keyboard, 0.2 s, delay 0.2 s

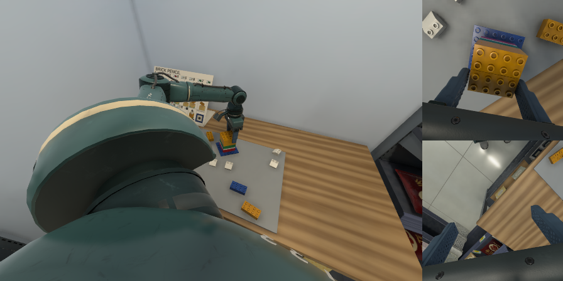R 326 185 -14, 0 100 0, -50 0 87, 110. L 99 478 543, -1 100 0, -24 0 97, 68. Base. Head 60 43. Camera 572, 0 69 73, 100 0 0

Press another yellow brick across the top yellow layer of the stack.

L> r2 z10
